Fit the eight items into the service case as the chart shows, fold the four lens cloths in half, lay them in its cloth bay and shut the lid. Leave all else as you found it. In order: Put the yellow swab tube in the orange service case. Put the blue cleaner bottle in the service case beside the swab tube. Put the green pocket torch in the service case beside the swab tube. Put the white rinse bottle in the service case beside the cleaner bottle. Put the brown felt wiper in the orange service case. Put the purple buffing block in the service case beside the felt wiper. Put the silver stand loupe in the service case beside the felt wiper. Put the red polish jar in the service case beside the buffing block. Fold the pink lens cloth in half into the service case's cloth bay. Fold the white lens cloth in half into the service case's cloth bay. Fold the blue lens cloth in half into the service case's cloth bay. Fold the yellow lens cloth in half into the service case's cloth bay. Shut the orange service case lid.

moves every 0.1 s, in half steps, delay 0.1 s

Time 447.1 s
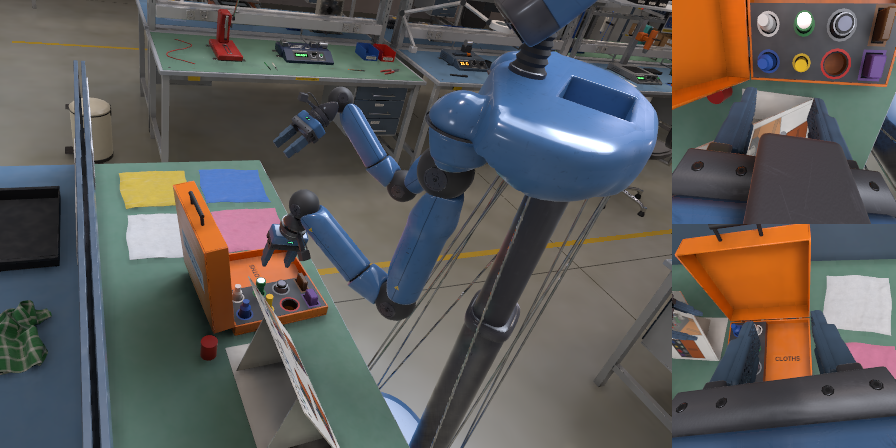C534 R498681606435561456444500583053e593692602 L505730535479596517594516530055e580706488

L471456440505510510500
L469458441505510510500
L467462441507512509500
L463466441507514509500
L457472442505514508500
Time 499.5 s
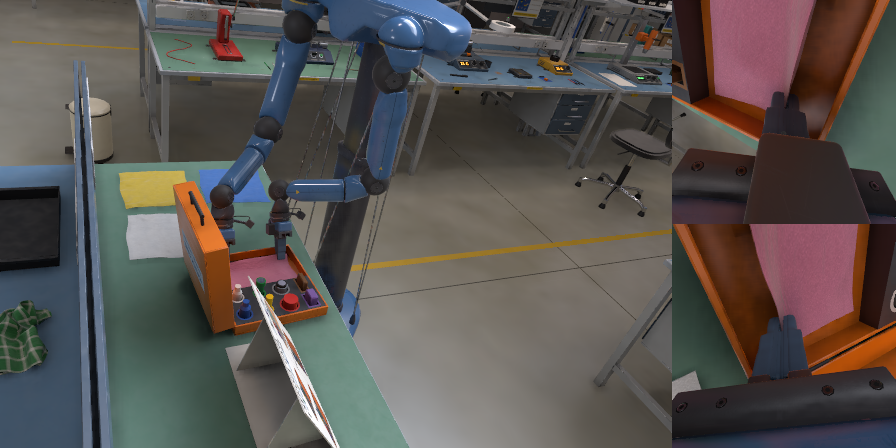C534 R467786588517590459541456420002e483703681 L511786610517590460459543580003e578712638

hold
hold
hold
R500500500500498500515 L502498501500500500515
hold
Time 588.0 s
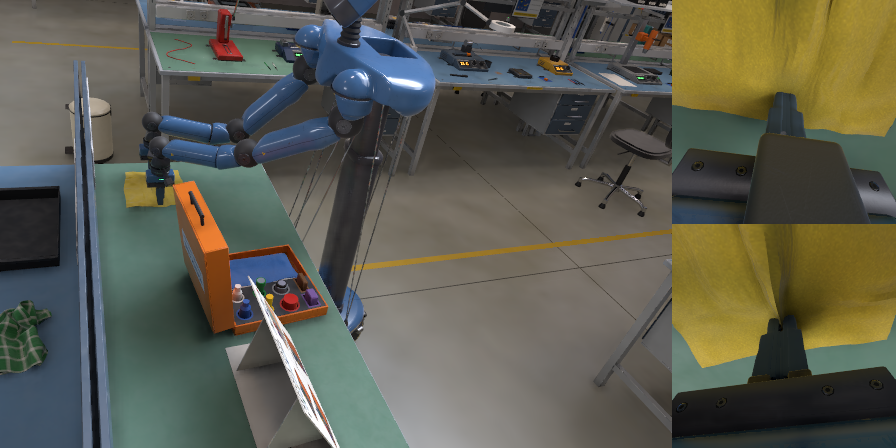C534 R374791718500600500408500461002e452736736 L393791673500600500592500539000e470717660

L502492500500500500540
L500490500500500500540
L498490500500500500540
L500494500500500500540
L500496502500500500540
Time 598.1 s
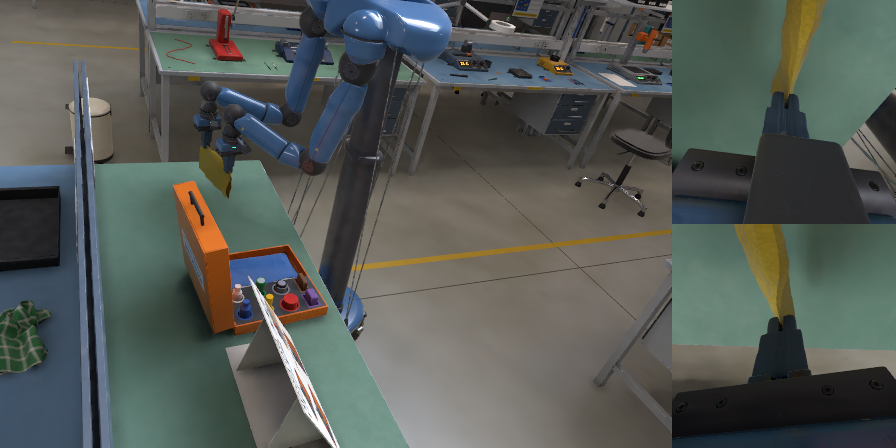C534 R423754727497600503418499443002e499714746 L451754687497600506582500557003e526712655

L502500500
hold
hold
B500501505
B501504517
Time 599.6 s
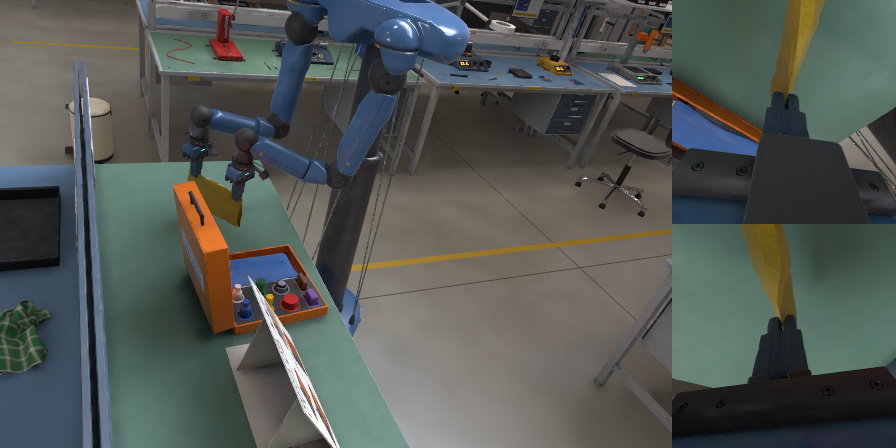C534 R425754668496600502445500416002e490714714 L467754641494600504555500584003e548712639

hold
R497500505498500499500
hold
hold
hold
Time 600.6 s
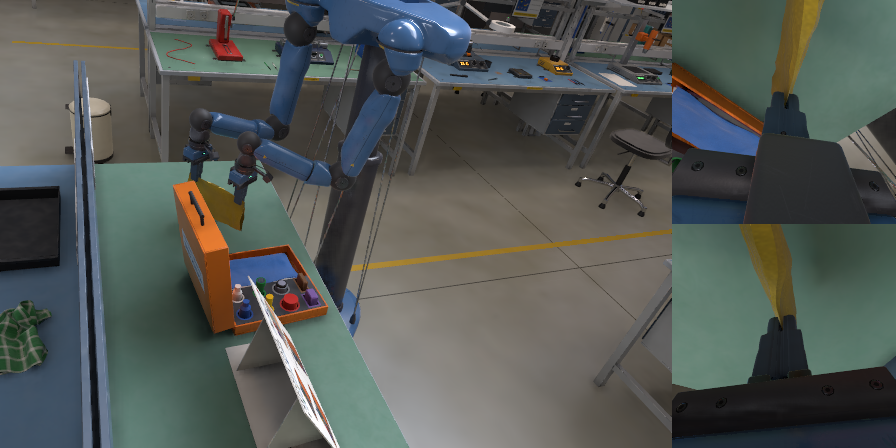C534 R426754664497600502448500415002e489714712 L468754638494600504552500585003e550712638

hold
hold
hold
hold
hold
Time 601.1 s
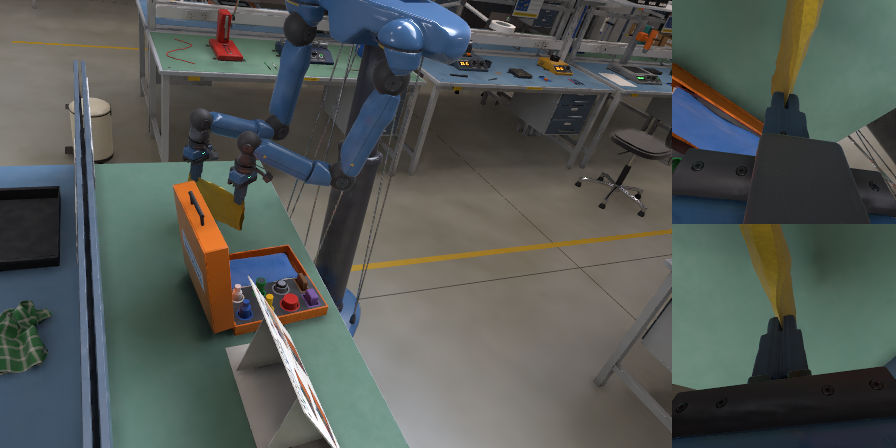C534 R426754664497600501448499415002e489714712 L468754638494600504553500585003e550712638

hold
hold
R503498495500496500500 L506498499500496500500
R507496485499492502500 L514498497499492502500
R514494471498484503500 L527498495499484502500
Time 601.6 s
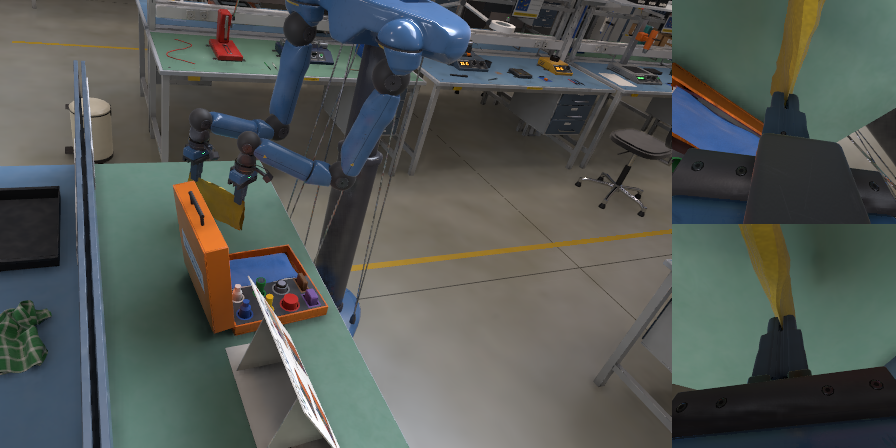C534 R426754664497600501448499414002e489714712 L469754638494600503552500586003e550712638

R520494461496478502500 L538496496498476503500
R525494449493472503500 L545494495496472502500
R529492443492468505500 L548492495496470502500
R533492440492466505500 L548492495496466502500
R533492440491466504500 L546492494495466504500
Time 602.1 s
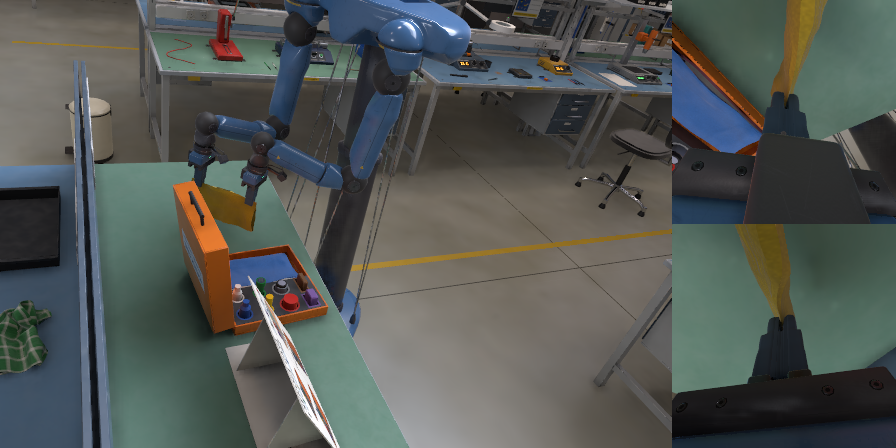C534 R432753652494600496469494405002e490714710 L479753637491600499532503595003e562714638

R534492439492468502500 L545494493493466503500
R539492435492468502500 L544494490494466501500
R541494431492466502500 L543494487496468500500
R542494429493468500500 L541494483496468500500
R543494428494470501500 L539494480494470501500
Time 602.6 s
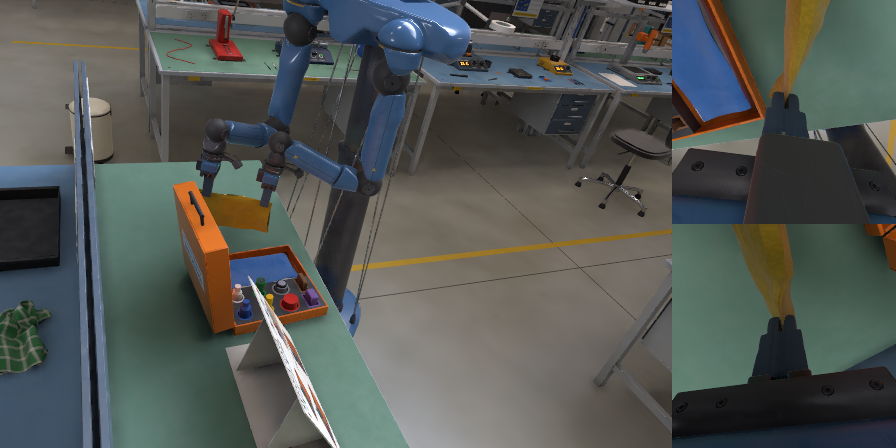C534 R442751634494599487500487401002e489713706 L491751634490599491500509600003e574714638

R543494428496472500500 L538496474496472500500
R542496429498474499500 L535496470497476501500
R540496428498478499500 L533496466496478500500
R539496430497480501500 L531498465497478498500
R539498430500480500500 L528498463497480498500
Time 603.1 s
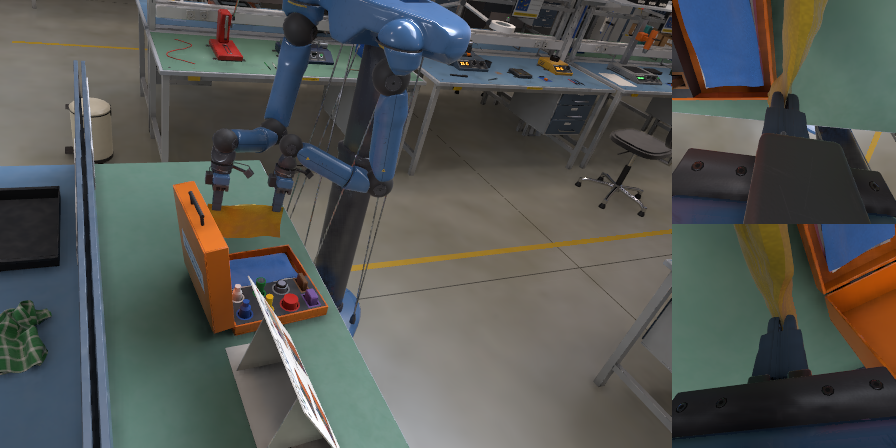C534 R454750615498599483525484404002e487711695 L501749627493599485475512596003e583713639

R538498432500480500500 L529498461497482498500
R538498432500482500500 L528498459498484499500
R537498434500486500500 L528500456498486499500
R534498434500488500500 L528500452498488499500
R532500435500492500500 L529500447498490499500
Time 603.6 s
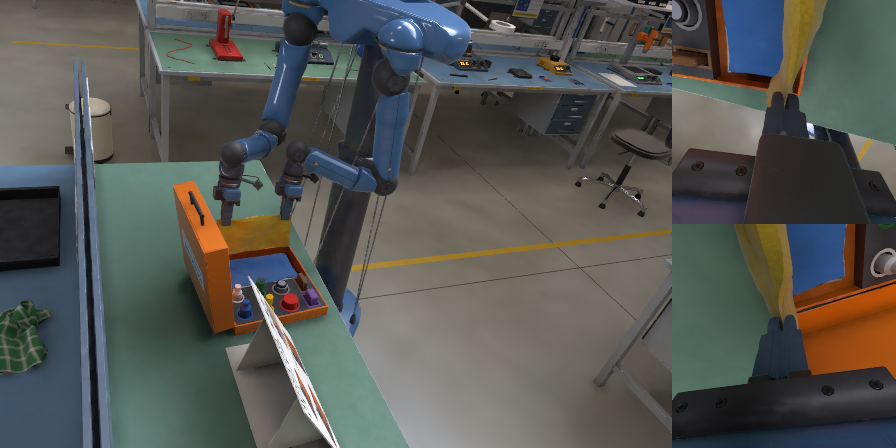C534 R465749596500599483541485410002e487705681 L509749616497598483460514590003e587713642

R532500435500494500500 L528502444498494499500
R529502438 L526504443498496499500
R527504442 L527504442499498497500
R524508447 L525508445
R521510452 L521512452
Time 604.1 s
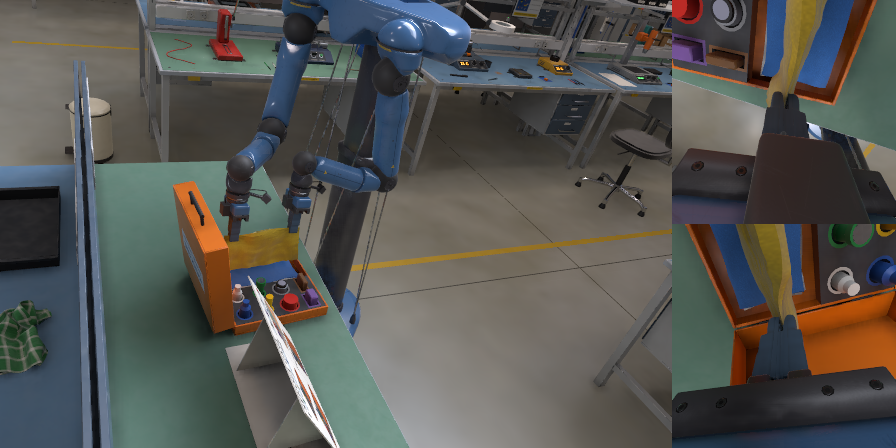C534 R473750578501599484545485412002e488697666 L517750600499598483455515588003e586712647

R518516460 L517516461499500497500
R516518467 L516520467
R513518472 L513520472
R511518479 L511516479
R507512485 L509512486501498498500
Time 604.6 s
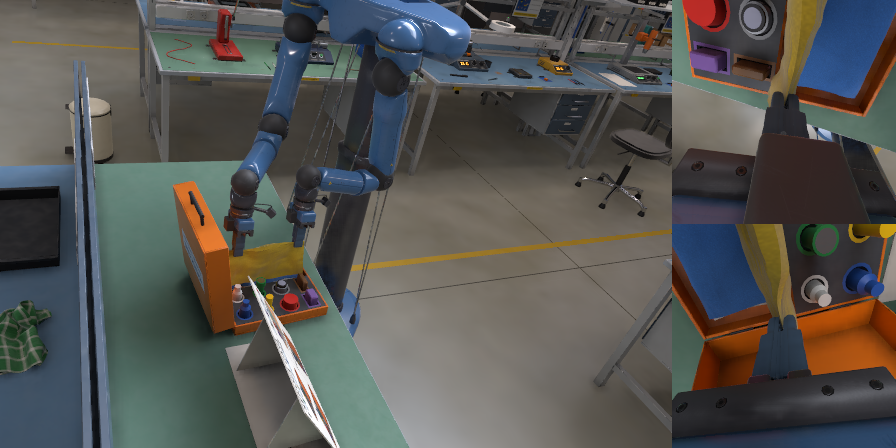C534 R478755567501599484545485412002e489688656 L522755590500599483455515588003e583713649

R505506492 L505508492
R502502497
hold
hold
hold
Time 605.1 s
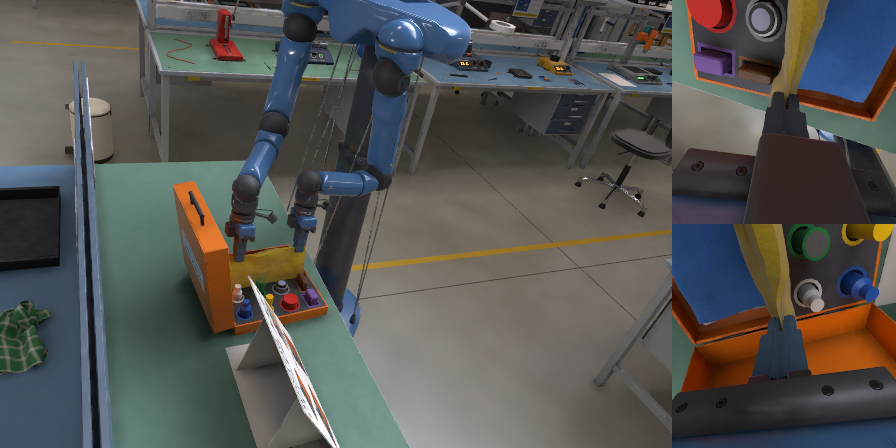C534 R479757565501599483545485412002e489686653 L523757587501599483455515588003e582713649

hold
R499500502 L499500502
hold
R499500502 L499500502
hold
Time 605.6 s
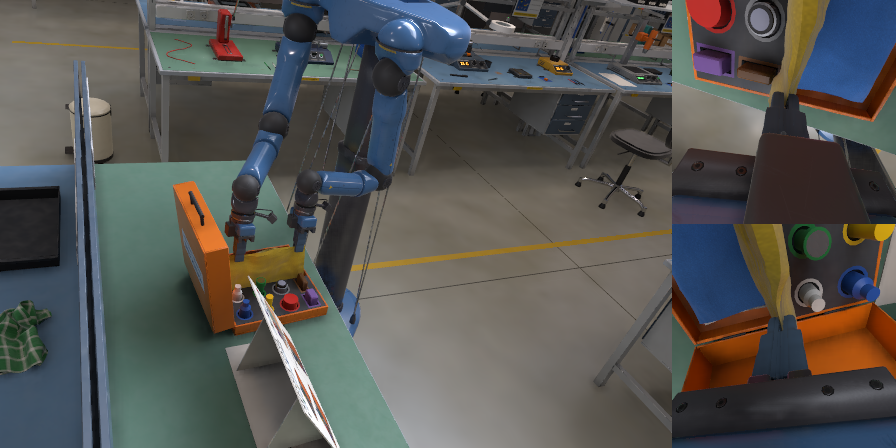C534 R479757565501599483545485412002e489686653 L523757588501599483455515588003e582713649

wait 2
R500502500 L500502500
R500506500 L500506500
R500510500 L499510502
R499516502 L501516503
R497520505497500501500 L500520504498500499500
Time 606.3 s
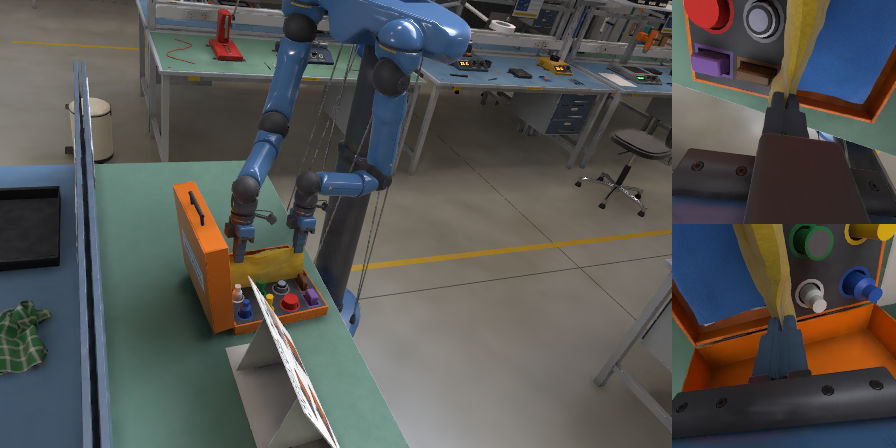C534 R479758565501599483545485412002e489686653 L522758588501599483455515588003e582713649

R495522508496500500500 L497522508496500500500
R493520515493500496500 L493520515492500497500
R490516520492498495500 L489516521490500496500
R488518526489498495500 L487516525490500494500
R489520526489500495500 L487518525490500494500
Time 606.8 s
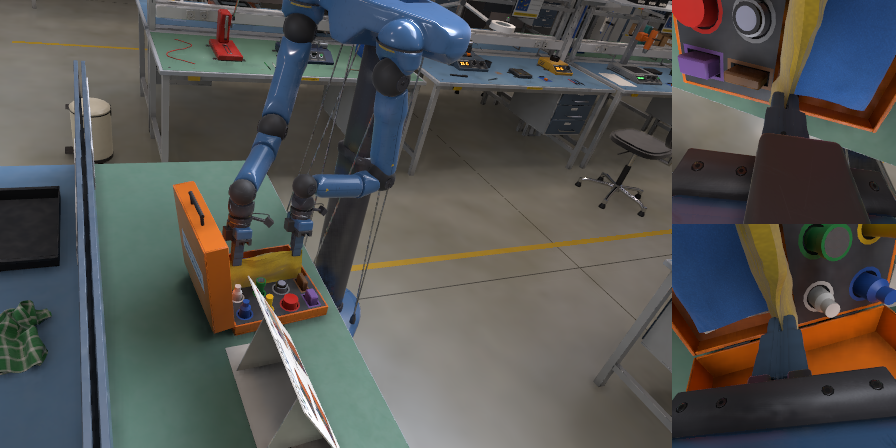C534 R477764568503598479545480413002e488691658 L521764591503598478455521587003e585712649

R486522526489500495500 L488520526490500496500
R487522525489500495500 L489522526490500496500
R487522525490500494500 L488524526489500495500
R487522525490500494500 L488524526490500494500
R487522525489500495500 L487522525492500495500
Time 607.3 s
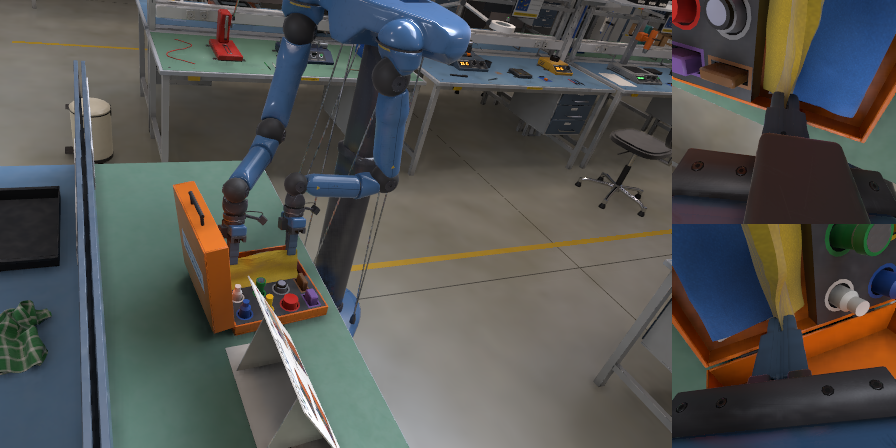C534 R474770575508595469543469415002e487700670 L517770598508595468457532584003e587712645

R487522525489500495500 L487520525492500495500
R488522523489500495500 L490520524490500496500
R489520521490500496500 L491520522490500496500
R489520521490500496500 L491520522492500495500
R487520520490500494500 L489520521492500495500
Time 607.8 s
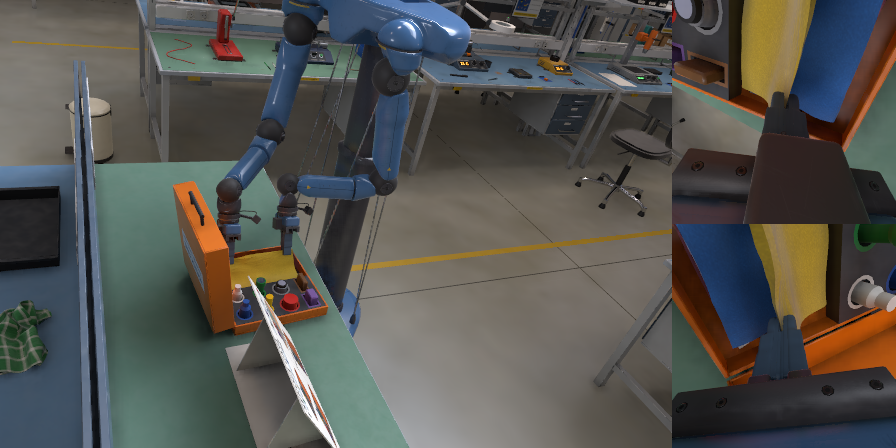C534 R470776582512591460542459419002e486705680 L514776604512591460458541581003e585713641

R487520520490500494500 L489518521492500495500
R488518519490500496500 L492518521492500495500
R491516518492500497500 L493518519492498495500
R490514515492500497500 L492514516493498496500
R494510510495500497500 L495510511495500497500
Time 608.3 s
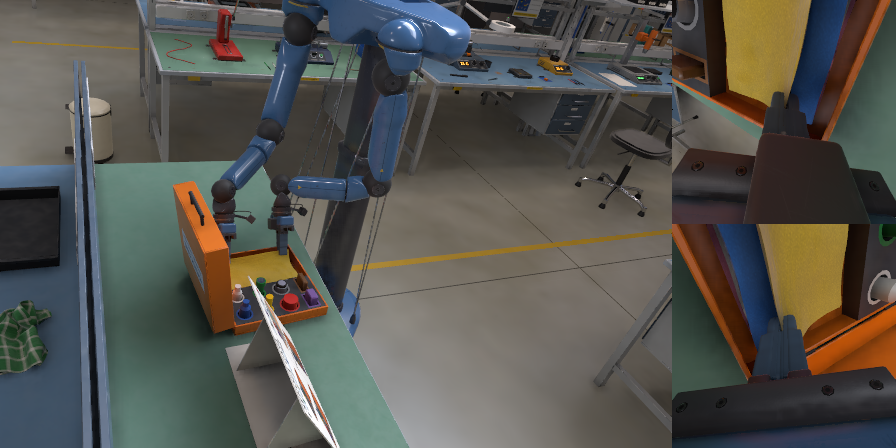C534 R467781587517586452540450423002e485708687 L511781610516586452460550577003e580714639

R497506505497500498500 L499506506
R499502502 L501502503
hold
hold
R500498500500502500513 L502500501498500499513
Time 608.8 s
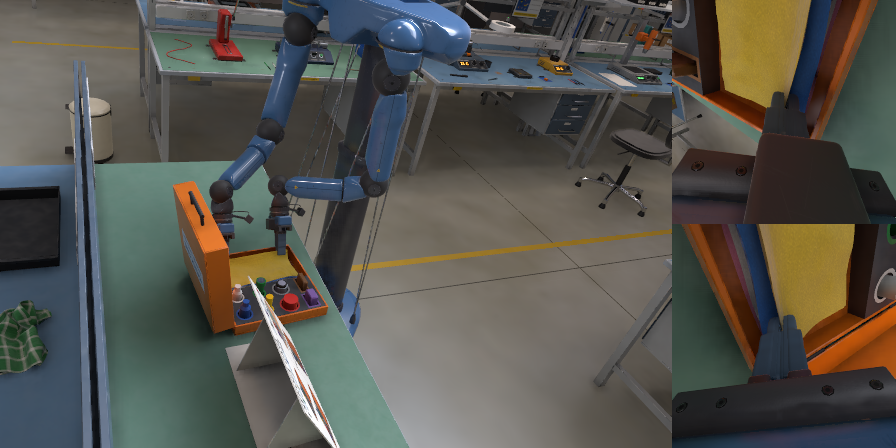C534 R466783589518585450539447424002e485708688 L511783612517585450461552576003e578714638

hold
hold
L500498500
hold
hold
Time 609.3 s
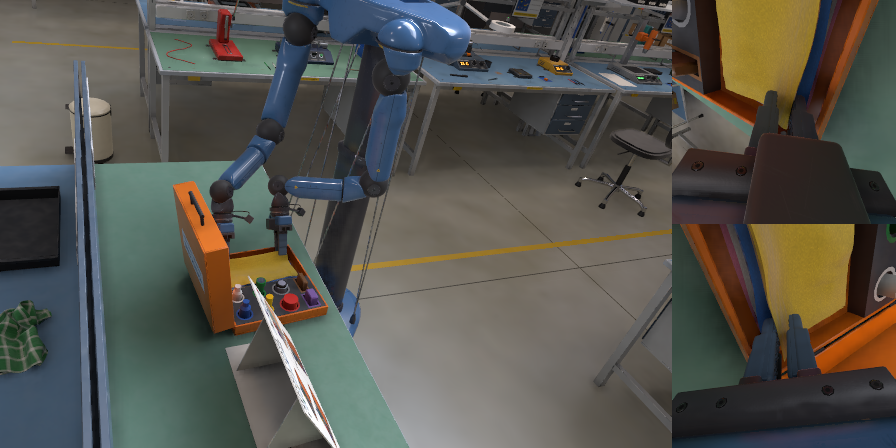C534 R466783589518585450538447424015e485708688 L511783612518585450461553575016e578714638

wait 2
R499498502 L499498502
R499496502
R500494504 L498494503
R499492506 L499490506
R497488508 L497488508
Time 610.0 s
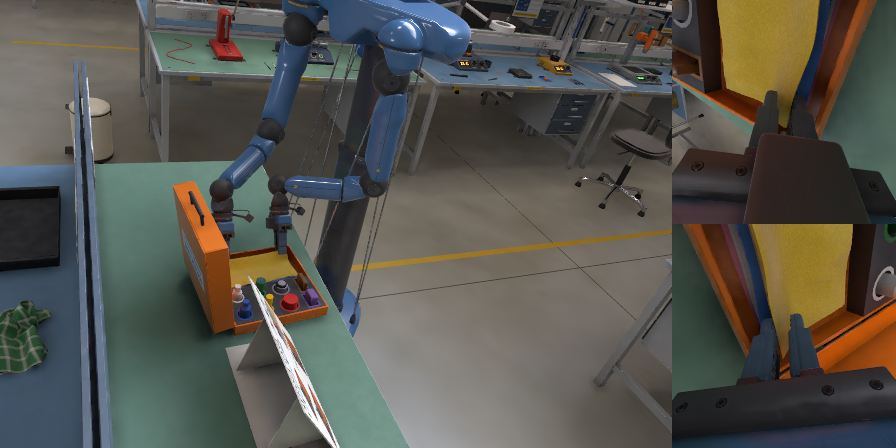C534 R466782590518585450538447424015e485708689 L510782612518585450461553575016e578714638

R497486508 L497486508
R497482512 L497480512
R494472517 L495472516
R490466527502500501503 L494464517502498501500
R486468538505500503500 L494460513502496504500
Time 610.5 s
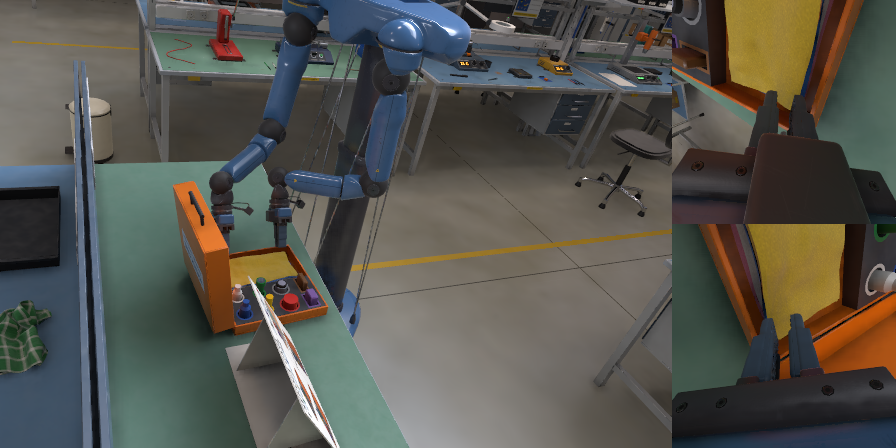C534 R465776593518585450538447424015e487710693 L509776615518585450461553575016e578714638

R479470553511500505512 L495456504505492508505
R471472569517502506500 L496454495506490509500
R466476580521504508512 L496452491507486511509
R464476584524504510500 L496450488508484514500
R464476584524504510509 L495450485508486514511
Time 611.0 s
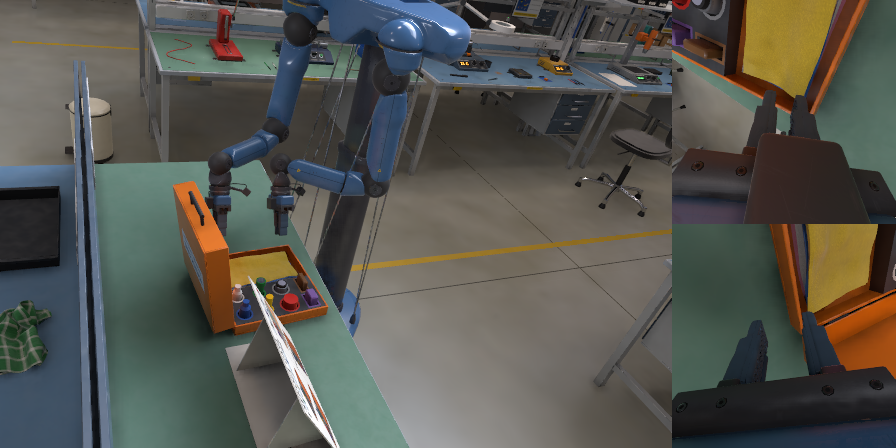C534 R457768611511592462540461417037e489712702 L508763615514589456449545574024e579714638

R465478582522504509500 L497452486509486513500
R470482571521504508504 L497460489507488511500
R479488548516502505500 L497474493505492508500
R488492526508500503500 L498486496502496504500
R495498511
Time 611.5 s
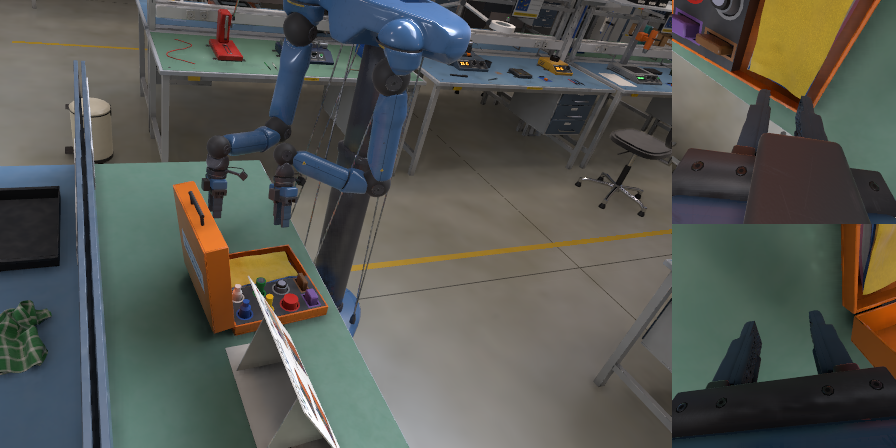C534 R450763629504597478539478411050e491713708 L507753612509593464438534571029e580714639

R501500503502500501500
hold
hold
hold
L496494495501496503500
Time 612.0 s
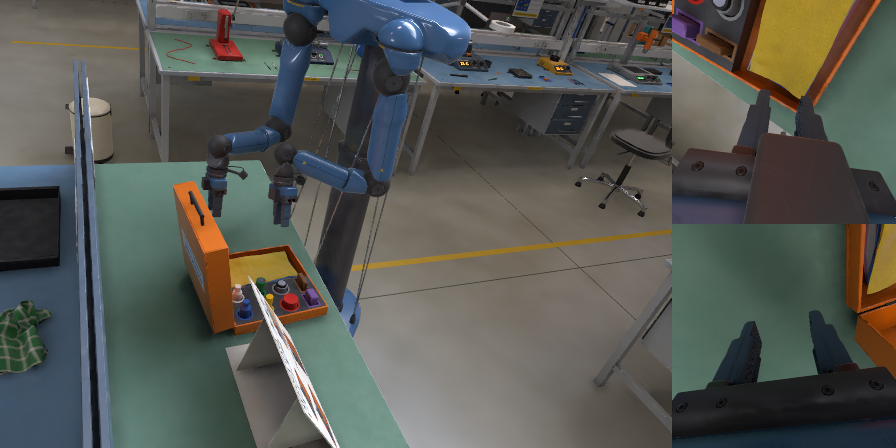C534 R450763629503598479539479410050e491713708 L507753612509593464438534571029e580714639

L492490490501494506500
L484482480505490510500
L478474472508486514500
L470468465507480519500
L468464461508478521500
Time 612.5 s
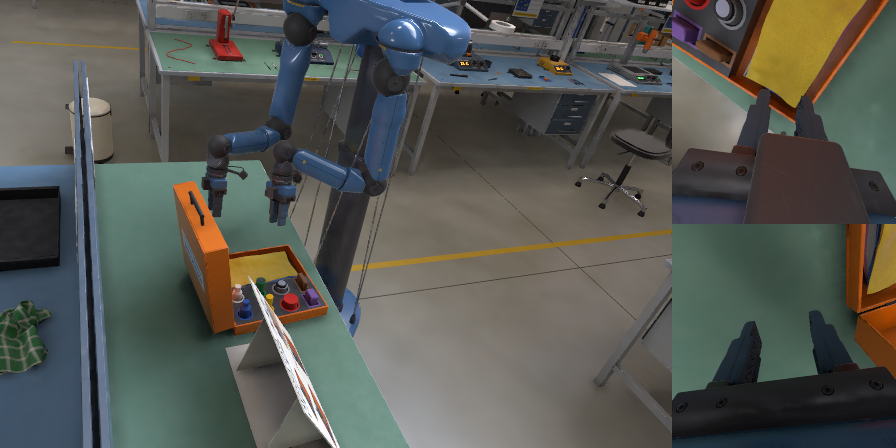C534 R450763629503598479539479410050e491713708 L503748607504595468428525565029e577714640

L466460460509478522500
L464460459511478521500
L464462459511478521500
L464460459509478522500
L466458457509478522500
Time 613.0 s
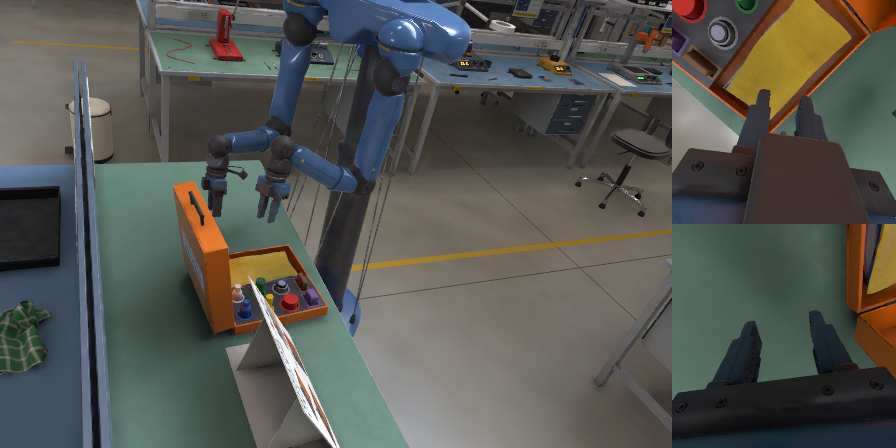C534 R450763629503598479539479410050e491713708 L493738596490597477413502549029e567714637

L466458457511476521500
L464460456511476521500
L464458456511478521500
L464456456511478521500
L465456454511476521500
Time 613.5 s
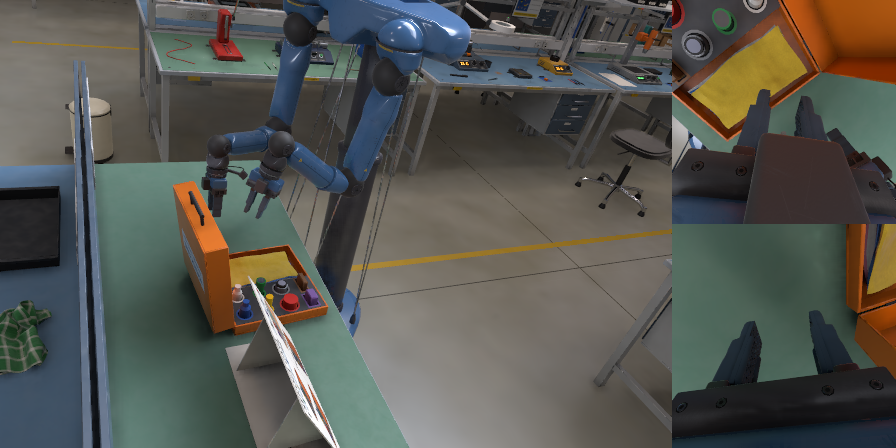C534 R450763629503598479539479410050e491713708 L483726584474595483406480528029e557713630

L465454454512476519500
L463452453512476519500
L462452452512476519500
L462450452513476517500
L463448451515476517500
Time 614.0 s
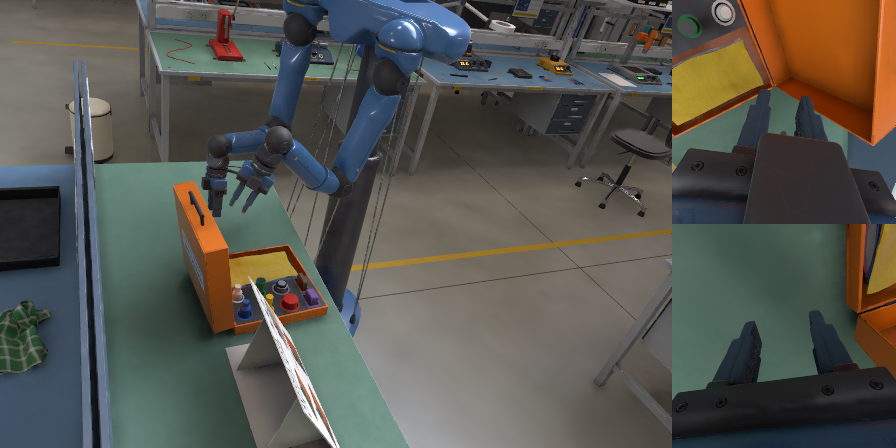C534 R450763629503598479539479410050e491713708 L473713571461591486408461503029e546709620

L461446449515476517500
L461446449517476515500
L459446448519476512500
L456448446518476509500
L456456446518476509500
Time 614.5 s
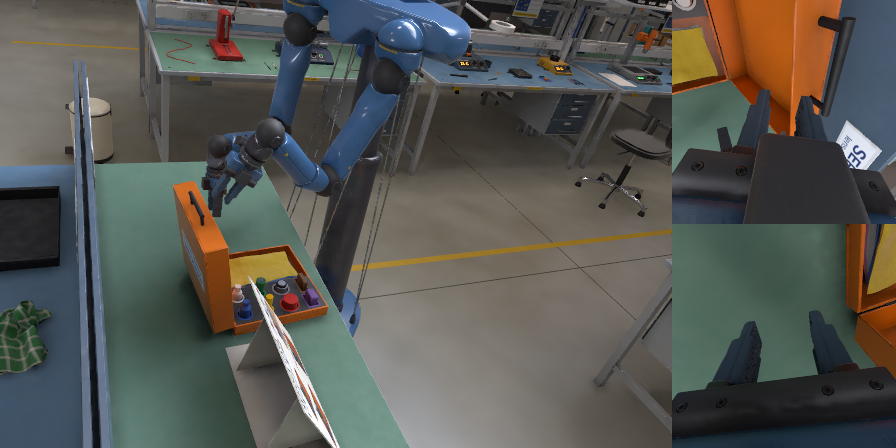C534 R450763629503598479539479410050e491713708 L462698556452587491416451475029e535700605

L456484458515482507500
L459510472510490504500
L469526485504494500500
L477532495
L483530501499500502500
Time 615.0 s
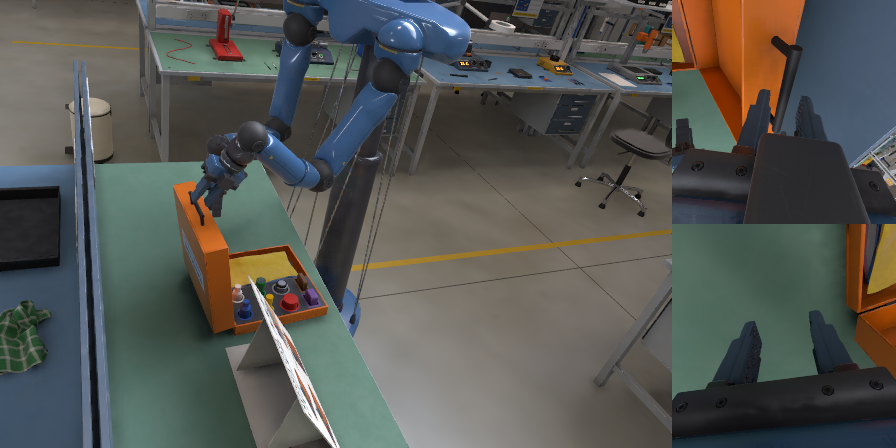C534 R450763629503598479539479410050e491713708 L451698547450586494422452459029e528692597

L486524500
L491518499
L496510500
L497506501
hold
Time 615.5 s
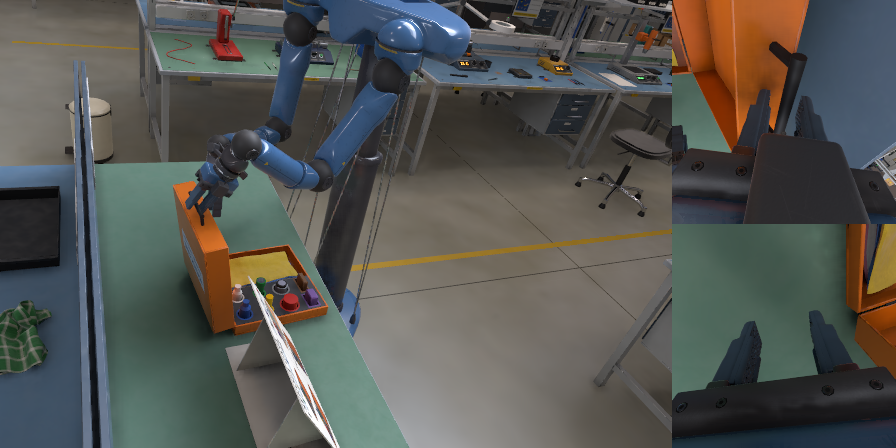C534 R450763629503598479539479410050e491713708 L448704547449586494422451460029e528693598

hold
hold
L502498501500500500497
hold
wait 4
L500498500500500500497
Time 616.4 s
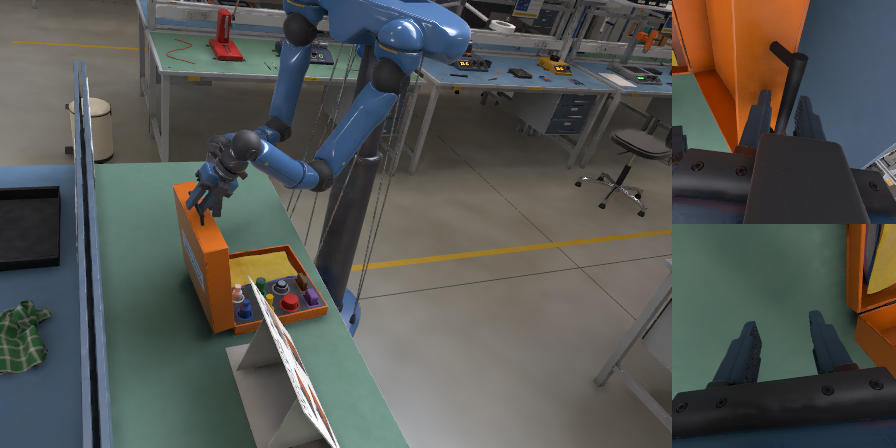C534 R450763629503598479539479410050e491713708 L448704547449586494422451460026e528693599

hold
L500500500500500500497
hold
L500500500500500500497
hold
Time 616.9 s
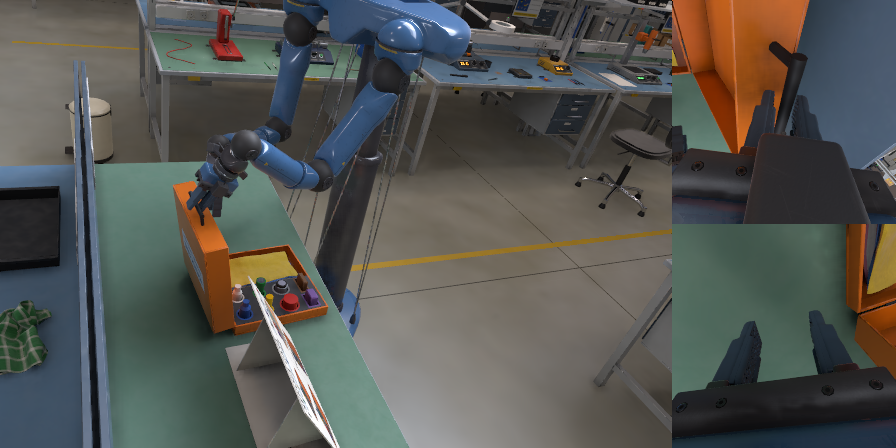C534 R450763629503598479539479410050e491713708 L448704547449586494422451460018e528693599

L500498500500500500497
hold
L502500501500500500497
hold
L502500501500500500497
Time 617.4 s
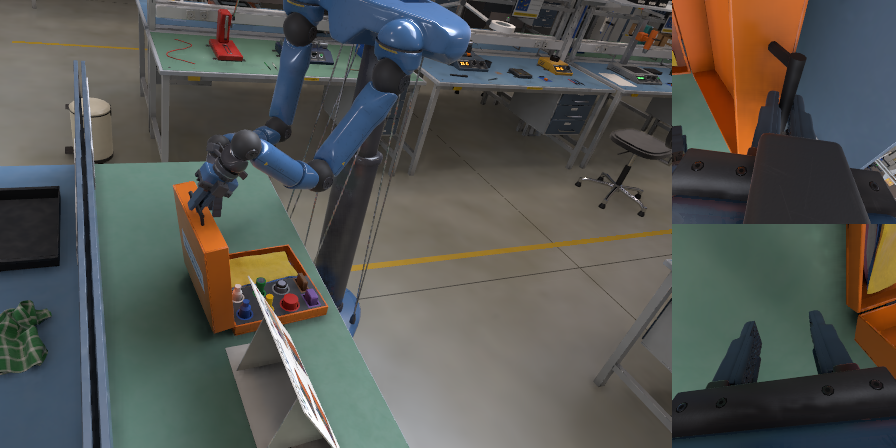C534 R450763629503598479539479410050e491713708 L448704547449586494422451460012e528693599

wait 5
L503498502
L507496504
L513496506
L520494510
L526492514499500502500
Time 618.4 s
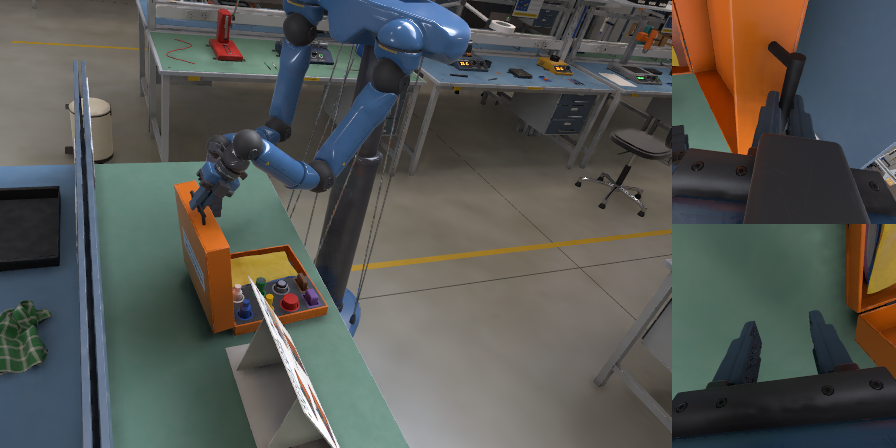C534 R450763629503598479539479410050e491713708 L449703548449586494422451460012e529694599

L533492516
L536492518
L538494519499500502500
L538494519
L536496518
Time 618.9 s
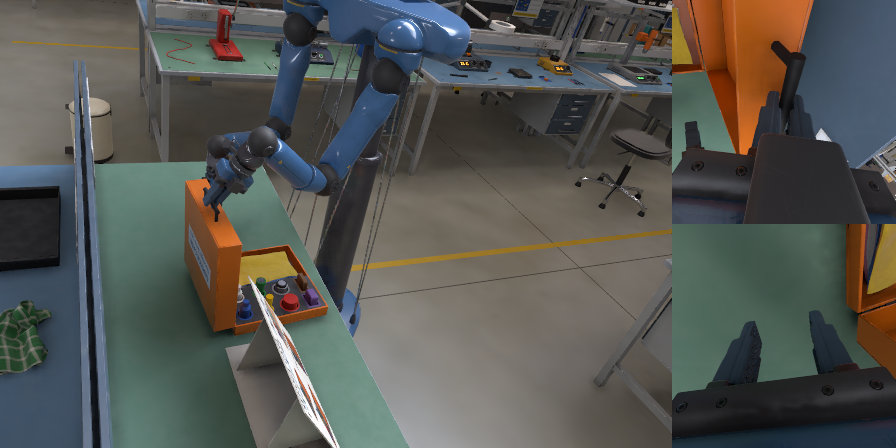C534 R450763629503598479539479410050e491713708 L458701552447585493423449461012e534699602

L531498515500500500500
L525498513499500502500
R500500500 L518500509
L511500505
L505500503
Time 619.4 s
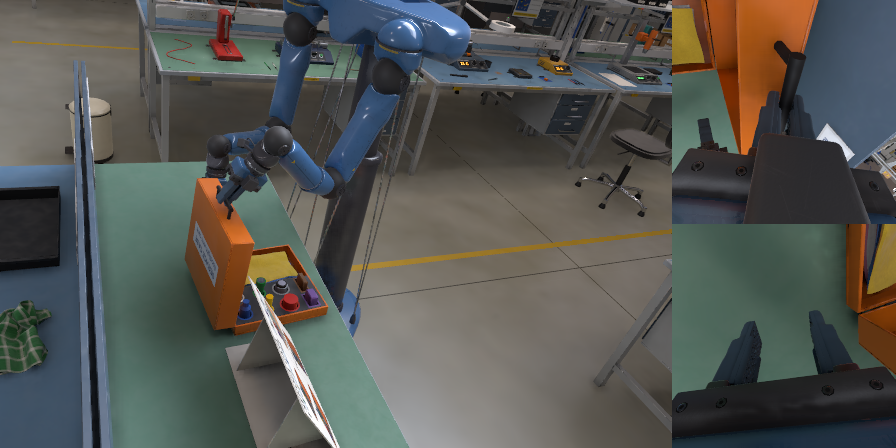C534 R450763629503598479539479410050e491713708 L465701556446584492424448461012e539702606

hold
L502500501
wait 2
L505500503
L511500505
L520500510498498499500
